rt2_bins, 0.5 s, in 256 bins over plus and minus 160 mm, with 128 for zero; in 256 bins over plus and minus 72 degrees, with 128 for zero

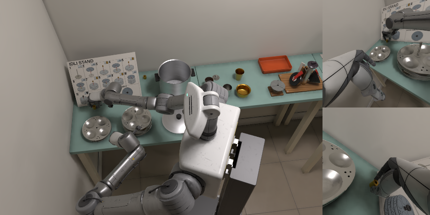R 829 -310 39, 27 -1 -96, 92 30 25, 8, tips 16 33 134, 17 67 135, 7 47 74, -11 43 65. L 510 -88 144, -3 -25 -97, -99 12 0, 61, tips 10 2 134, 16 -104 136, 7 -47 80, -11 -43 71. Base. Camera -28 572 1564, 24 -54 -81, -94 -35 -5

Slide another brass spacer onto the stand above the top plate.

0 128 128 134 128 128 128 255 129 128 128 128 128 128 128 128 124 128 129 126 128 128 128 128 128 128 105 128 128 128 128 128 128 128 128 128 128 128 128 128 128 128
